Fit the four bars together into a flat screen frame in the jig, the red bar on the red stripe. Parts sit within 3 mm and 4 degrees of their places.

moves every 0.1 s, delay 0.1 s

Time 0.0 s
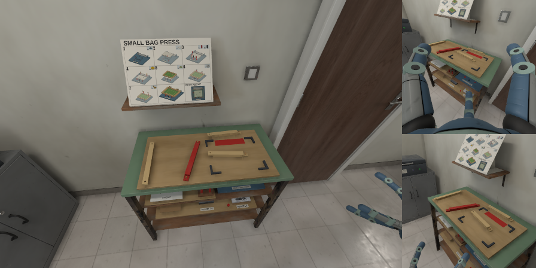C541 R626614308437506577573540556142t500418647i571541647m429541647e617537260

hold
B505500500
B516499500
B531499500
B545498500
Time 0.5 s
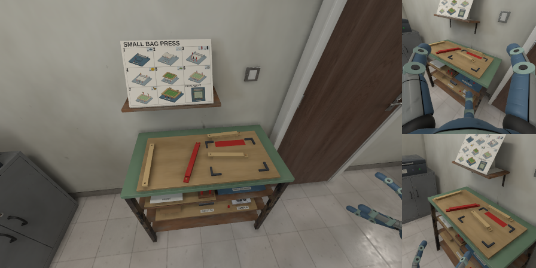C541 R626613309437506577573540556142t500418647i571541647m429541647e617537260

B554498500
B557498500
B554498500
B548498500
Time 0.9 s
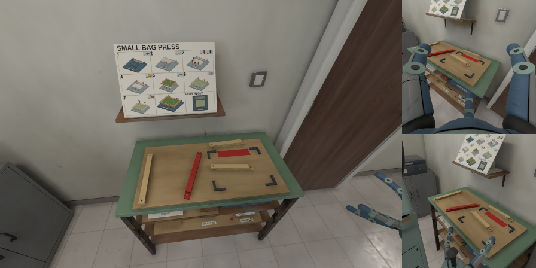C541 R626614308437506577573540556142t500418647i571541647m429541647e618537257

B537498500
B521499500
hold
hold
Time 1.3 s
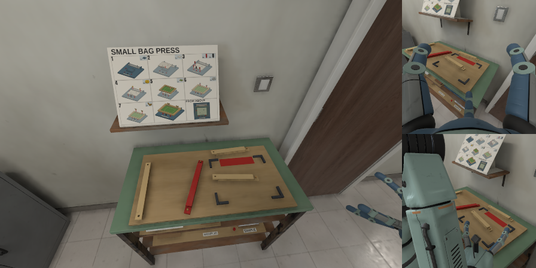C541 R626614308437507577573540556142t500418647i571541647m429541647e618537258

hold
hold
hold
hold
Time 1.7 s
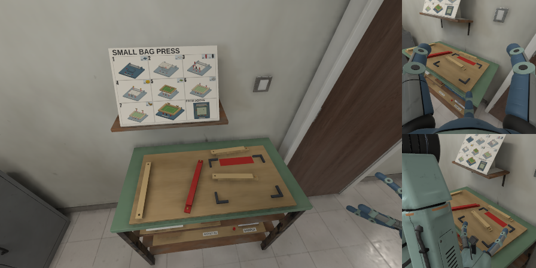C541 R626614308437506577573540556142t500418647i571541647m429541647e617537260

hold
hold
hold
R497502502498499501500t500509500i492495500m508495500
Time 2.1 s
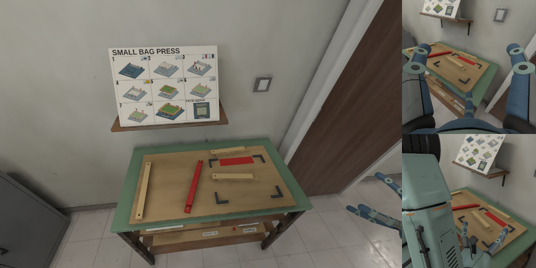C541 R626614308437506577573540556142t500418647i571541647m429541647e617537260

R494504504495497502500t500512500i490494500m510494500
R488506508492494503500t500511500i490495500m510495500
R483509511488492505500t500508499i491495499m509495499
R480511513485491506500t500506500i491495500m509495500
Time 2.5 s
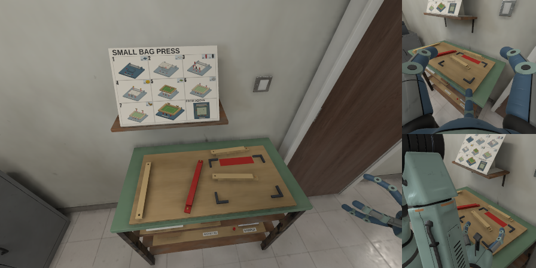C541 R622616310432511572567547557123t500430647i560535647m440535647e616537262

R478512513484491505500t500505500i491494500m509494500
R478512511484491504500t500506500i490494500m510494500
R478512510483491504500t500507500i490494500m510494500
R479511509483491503500t500508500i490495500m510495500
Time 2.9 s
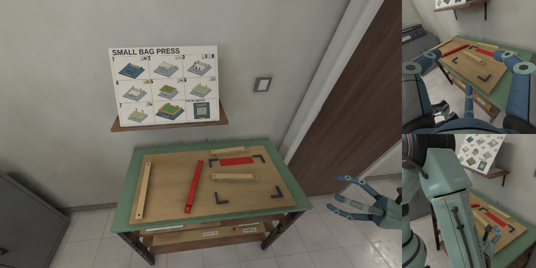C541 R612621315421521558556565551100t500438647i549528647m451528647e613536269

R479511509483492501500t500508500i490494500m510494500
R479511508483492501500t500508500i490494500m510494500
R478512507483492500500t500508500i490494500m510494500
R479512506483492499500t500509500i491495500m509495500
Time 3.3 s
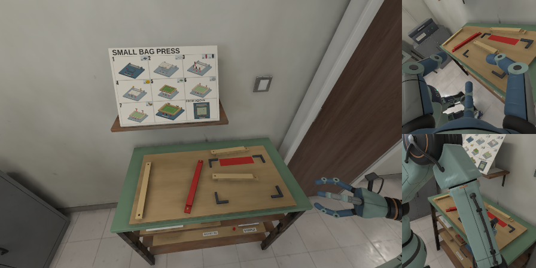C541 R602627318414532541548579539076t500448647i537521647m463521647e608536276

R479512506483493498500t500511500i495497500m505497500
R480512505483493497500t500512500i496498500m504498500
R480512505482493497500t500505500
R480512504482493495500t500508498i487493496m513493496
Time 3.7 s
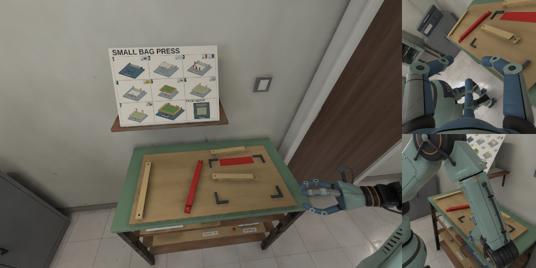C541 R593632320412543521547585523057t500461647i530517647m470517647e603535283

R481512504483494494500t500505500i499500500m501500500
R481512504484494493500t500509498i491495497m509495497
R482512504484494492500t500501501i506503502m494503502
R483512505485495490500
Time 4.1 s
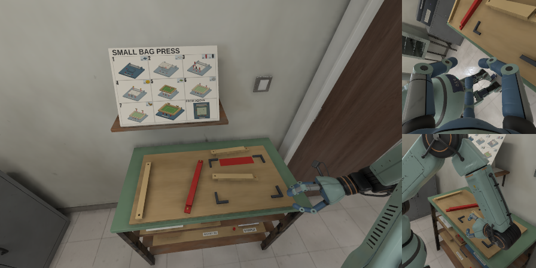C541 R585638321416554500554584505041t500468646i523514645m477514645e596535289

R483512505485495489500
R483512505486495489500i503502500m497502500
R482513506487496487500
R483513507488496486500
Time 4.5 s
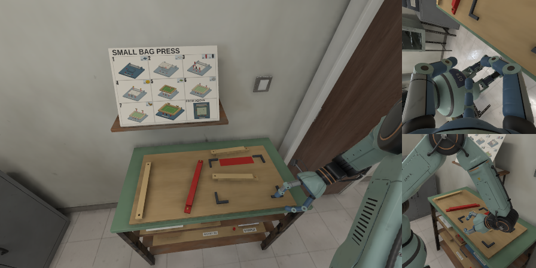C541 R577644322426565480567574492052t500466647i529517647m471517647e588535294

R483512508489496485500
R483512510491497484500
R482512511492498483500
R481512513494498482500
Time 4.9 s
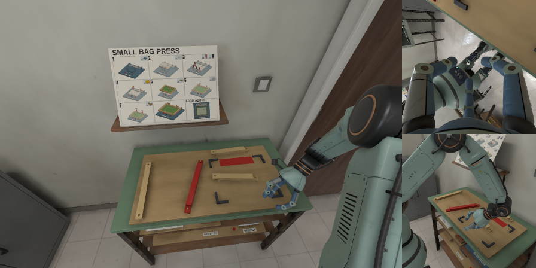C541 R570650326444576466583554486052t500466647i529517646m470517646e578535299

R479512515496498481500
R478511517498499481500
R475512519501499481500
R471511521504500482500
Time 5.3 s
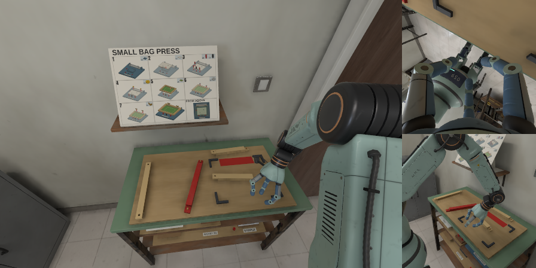C541 R562656332469586460595528486052t500466647i529517646m470517646e566535303

R467510523506500482500
R463509525508501483500
R457508527511502484500
R454506526513502487500
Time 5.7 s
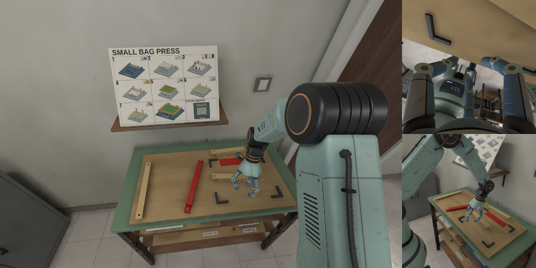C541 R548660343493595469599503487052t500466647i530517646m470517646e553535304

R450505524514502491500
R448503521514502494500
R447502518514502496500
R447501515514502498500
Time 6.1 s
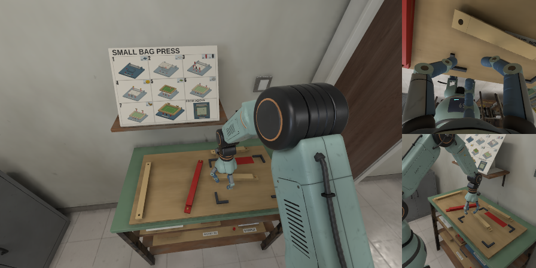C541 R526662353506599488598493484052t500466647i530517646m470517646e539536303

R447502512514502500500
R449506509513501502500
R454509506511501503500
R465510503507501503500
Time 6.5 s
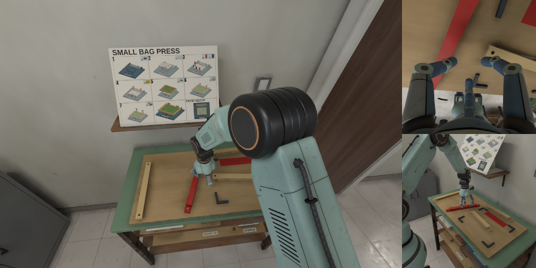C541 R504664358506600508598496481052t500466647i530517646m470517646e528537301

R478508501504500503500
R490504500502500502500
hold
hold
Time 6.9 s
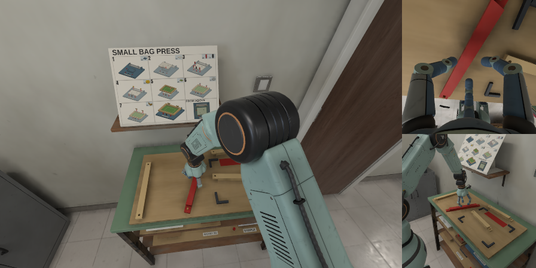C541 R495667359503599513598500480052t500466647i530517646m470517646e523539301

hold
R499506499
R499513499
R499517499
R499517500
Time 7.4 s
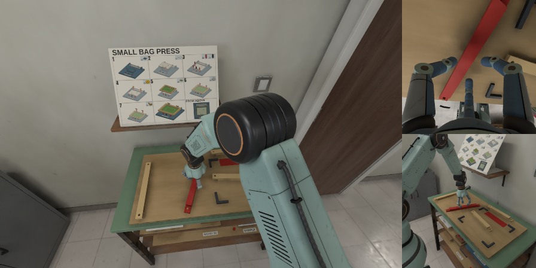C541 R495670359503599513598500480052t500466647i530517646m470517646e522541302

R500515500
R500511500
R500506500
R500502500
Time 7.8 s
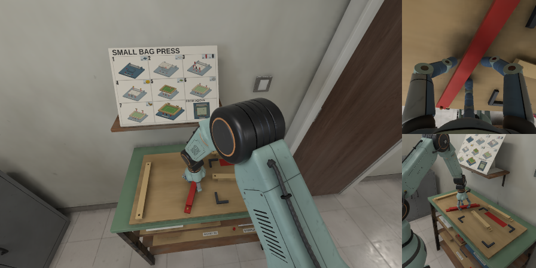C541 R495676358503599513598500480052t500466647i530517646m470517646e520544305

R500501500
Rt500512500i490494500m509494501
hold
Rt500513500i490494500m510494500
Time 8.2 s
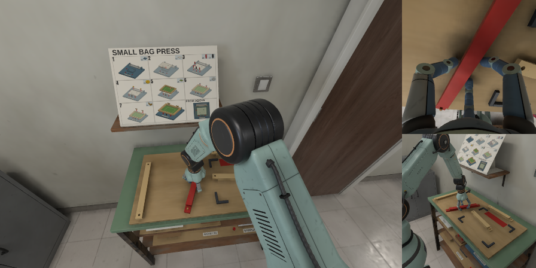C541 R495676358503599513598500480043t500472647i526515647m474515647e520545305

Rt500504498i496497498m504498498
Rt500512494i488491493m513491493
Rt500520490i479485487m521485487
Rt500523489i478483486m522484487
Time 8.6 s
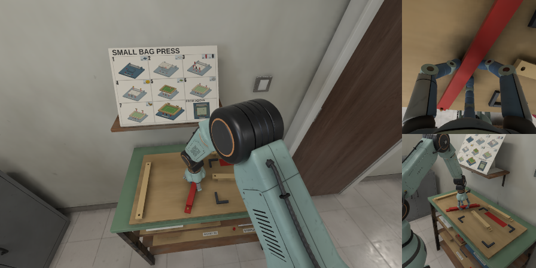C541 R495677358503599513598500480032t500475647i518514645m481514645e520545305

Rt500524489i482485489m518485489
Ri489485492m511485492
Ri493484493m506485494
Ri495483494m505484494
R502496501500499500500i496483494m504483494
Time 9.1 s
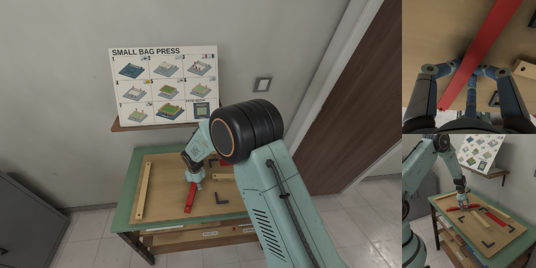C541 R495677358503599513598500480021t500475647i508513642m492513641e520545305

R504489502500497500500
R509485504500492500500t500524488i497482494m503482494
R516485505499487500500t500524489i490486491m510486491
R520488507499484501500
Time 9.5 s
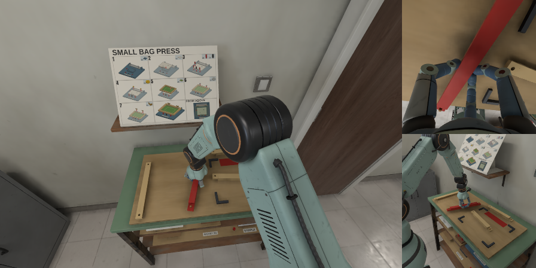C541 R498672360502599513599500488021t500474647i508512642m492512642e522542304

R521492508499482501500
R521494509499481501500
R521496509499482501500
R521496509499482501500
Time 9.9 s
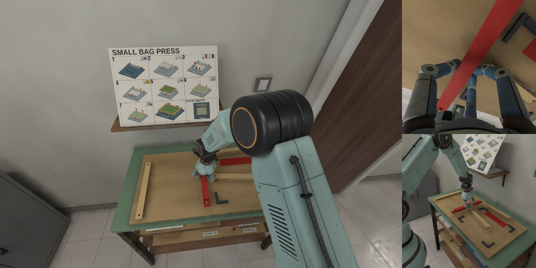C541 R506669363496599511599502515020t500474647i507513641m493513641e529539304

R521496509499481501500
R521497508499481501500
R521498508499481500500
R521498509500481500500
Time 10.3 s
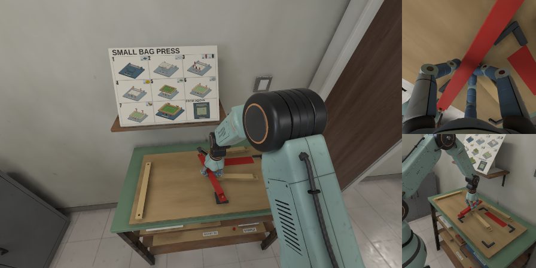C541 R515667367492599508591504542020t500474647i507513641m493513641e535539306

R520498509500481501500
R520499508499482501500
R521499509499482501500
R521500510500481501500
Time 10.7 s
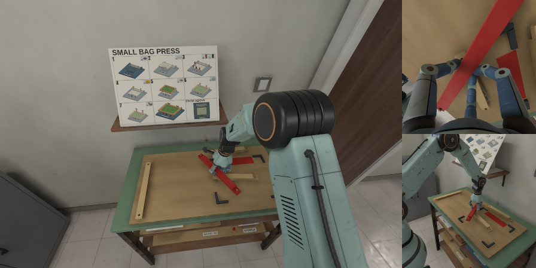C541 R524667371489599504576506565020t500474647i507513641m493513641e540541308

R520501510500481501500
R520501511500481500500
R519501514500482500500
R519502516500482501500
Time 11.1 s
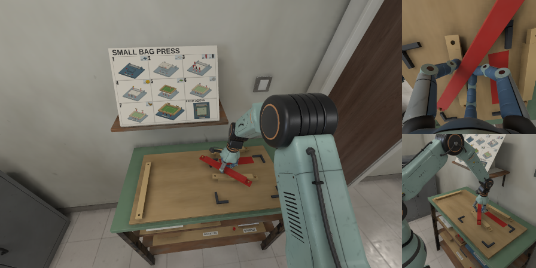C541 R533667375487599501554507584020t500474647i507513641m493513641e545544312

R518503519500482501500
R518504520500482500500
R519504522500481500500
R518504522500482501500
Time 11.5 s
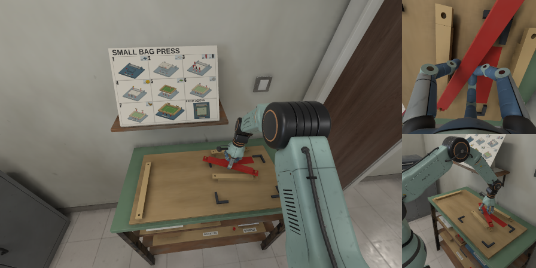C541 R541669383486599496530508595020t500474647i507513641m493512641e550551317

R518505523500481501500
R518506522500482501500
R517507521501483500500
R514507519501485500500
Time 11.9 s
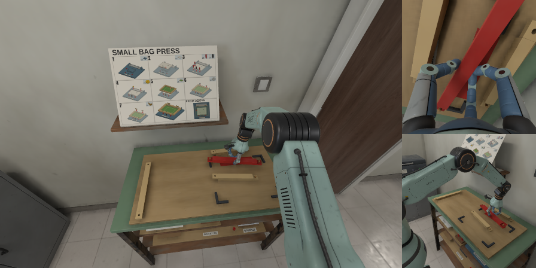C541 R548671393486599492502509600020t500474647i507513641m493513641e554562323

R509505513500490500500
R505503507500494500500
R502501502
hold
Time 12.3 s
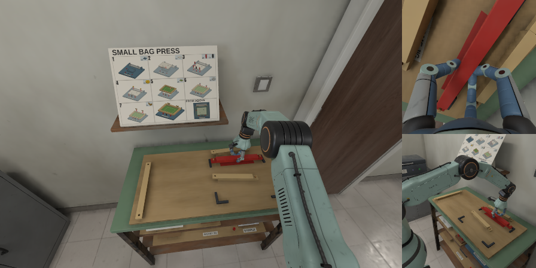C541 R552673398487599490488508599020t500474647i507513641m493513641e556571327

hold
hold
R500502501500500501500
R499504501499499502500
R500504500499499503500
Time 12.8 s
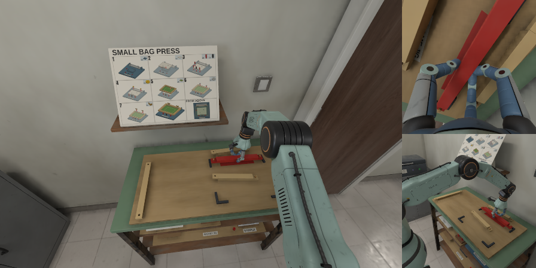C541 R552673398486599490488508599020t500474647i507513641m493513641e556571327

R501504500
R503503500500500501500
R504502501
R503501501
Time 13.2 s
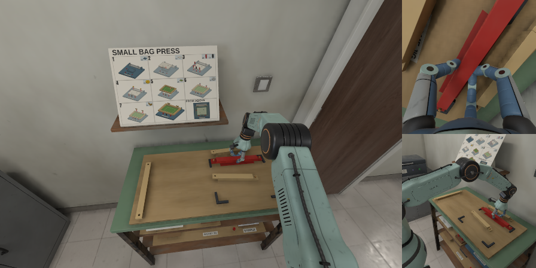C541 R552675398483598489487509599020t500474647i507513641m493513641e557573328

R501503501500500498500i491485492m508486493
R500504501500500497500
R499504501
R499503501500500498500
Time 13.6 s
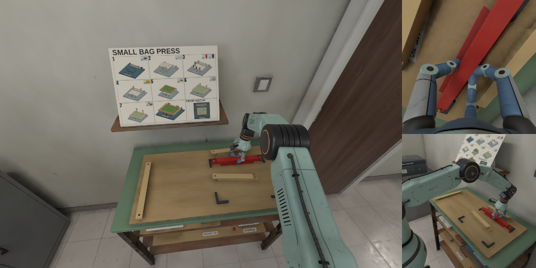C541 R553676398485598489487509599020t500474647i507512641m493512641e557575328

R499502500
hold
hold
R500501500501500500500t500513495i495493496m505494496
